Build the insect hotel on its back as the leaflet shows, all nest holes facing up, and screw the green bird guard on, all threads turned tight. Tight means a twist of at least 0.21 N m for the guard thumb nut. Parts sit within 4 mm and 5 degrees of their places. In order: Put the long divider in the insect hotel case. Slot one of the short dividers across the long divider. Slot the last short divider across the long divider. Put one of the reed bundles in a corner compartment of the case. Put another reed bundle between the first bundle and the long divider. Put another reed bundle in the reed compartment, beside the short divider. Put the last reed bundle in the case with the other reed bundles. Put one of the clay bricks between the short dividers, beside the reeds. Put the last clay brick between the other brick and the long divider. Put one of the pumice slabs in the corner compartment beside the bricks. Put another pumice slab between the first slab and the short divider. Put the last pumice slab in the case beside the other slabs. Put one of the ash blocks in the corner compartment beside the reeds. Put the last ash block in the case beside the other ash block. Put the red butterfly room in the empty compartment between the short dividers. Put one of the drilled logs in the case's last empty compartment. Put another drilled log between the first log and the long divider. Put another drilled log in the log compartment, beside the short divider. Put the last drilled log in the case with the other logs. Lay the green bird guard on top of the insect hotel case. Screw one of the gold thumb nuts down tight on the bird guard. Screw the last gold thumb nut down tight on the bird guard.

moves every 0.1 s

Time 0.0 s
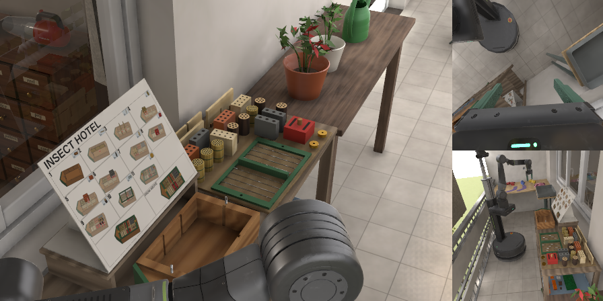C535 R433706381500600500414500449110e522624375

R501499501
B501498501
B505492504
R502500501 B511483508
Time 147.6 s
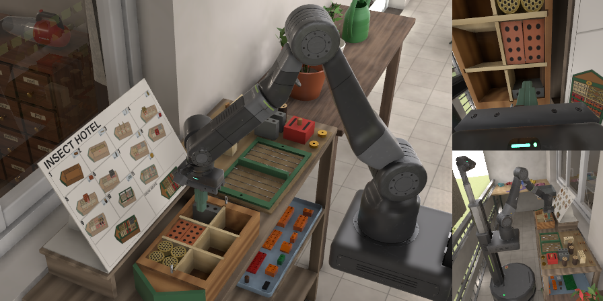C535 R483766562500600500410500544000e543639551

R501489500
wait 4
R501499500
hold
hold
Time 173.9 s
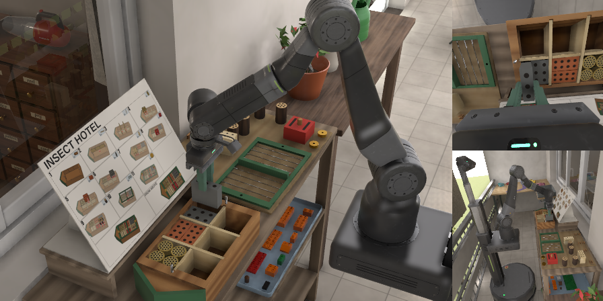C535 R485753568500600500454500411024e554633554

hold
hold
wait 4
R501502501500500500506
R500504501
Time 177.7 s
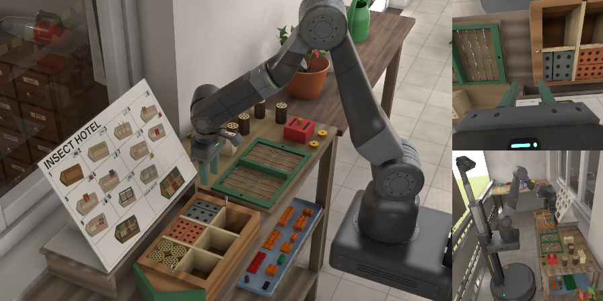C535 R488759586500600500455500411044e550635561

R507499553
R507499553500499500500
R508500554500498500500
R507500554
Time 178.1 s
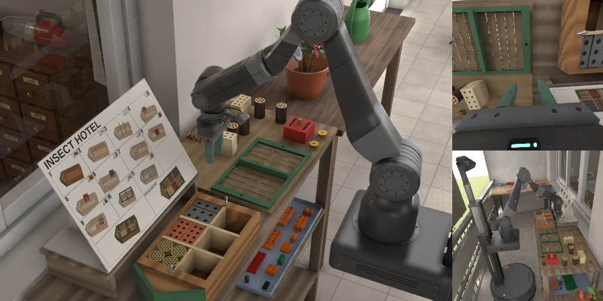C535 R491759610500600499457499409044e549637572

R507500553501499500500
R508499553
R508499553501499500500
R507499553
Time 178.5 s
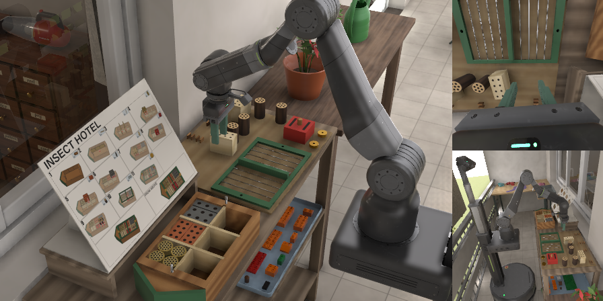C535 R494759633500600499459500409044e548641584

R507500553501499500500
R507503550
R505511536500499501500
R503518520
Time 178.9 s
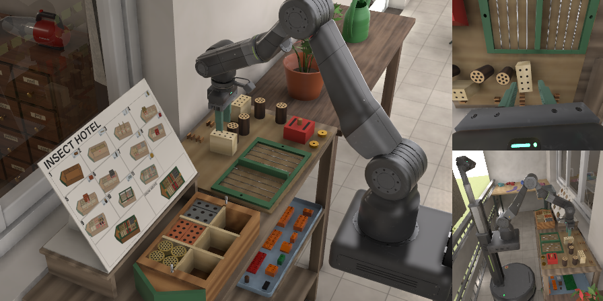C535 R496762652500600499460499408044e546647596

R501513508
R500504501501500500500
hold
R501499498
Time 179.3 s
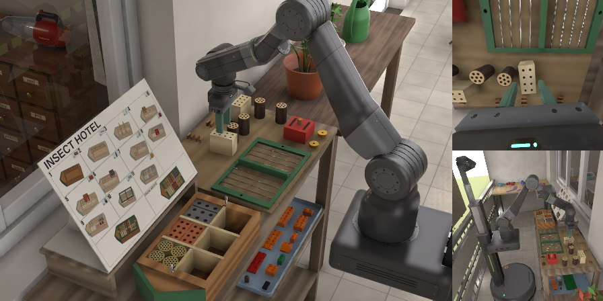C535 R496765654500600500460500408044e544649598

hold
hold
hold
R500499498
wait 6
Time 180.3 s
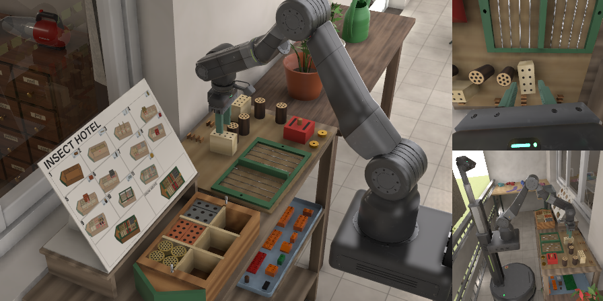C535 R496764653500600500460500408044e544649598

R495503502500500500506
R489508505
R491512504
R496512501
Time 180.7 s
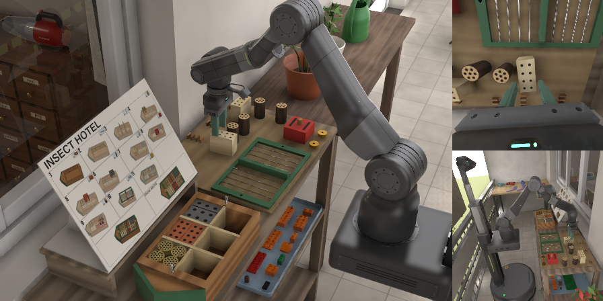C535 R493769655500600499460500408050e541652600

R499511500
R501511499
R501507499
hold
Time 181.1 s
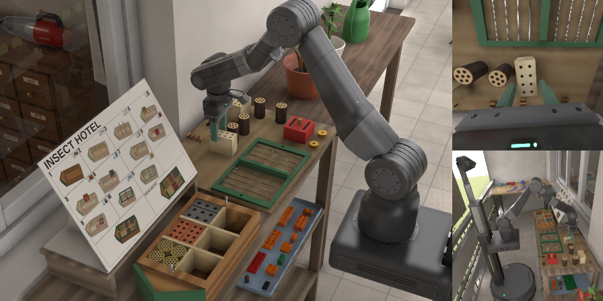C535 R492773655500600500460500408050e539654601

hold
R501499499501500500460
R501499499501500500460
R500499499500500500460
hold
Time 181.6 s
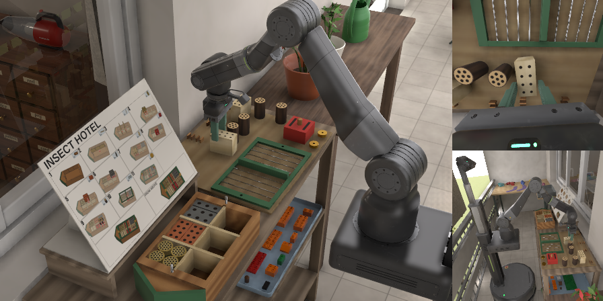C535 R492772655500600500460500408037e539654601

R501499500500500500463
hold
hold
hold
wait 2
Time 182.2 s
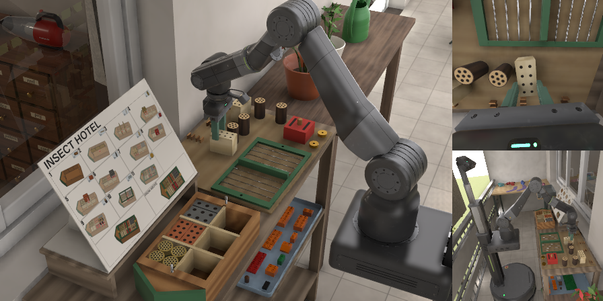C535 R492772655500600500460500408037e539654601

R500486499
R500471499
R501457499
R501450497
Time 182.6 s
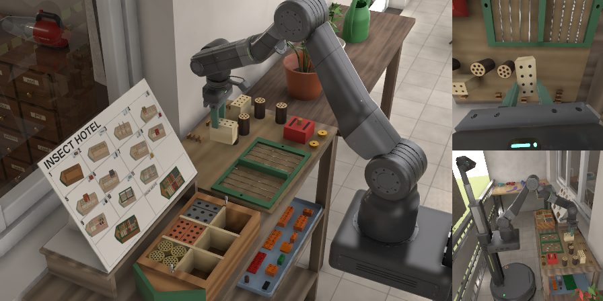C535 R492759655500600500460500408037e543649598

R501451490499500500500
R501458479
R501474464499500501500
R501490450498501501500
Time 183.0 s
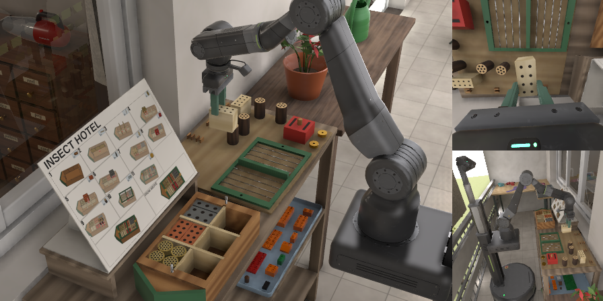C535 R492744646499600499460499408037e551641589

R501498445497501501500
R501499446497501501500
R502499446497501501500
R502499446497500501500
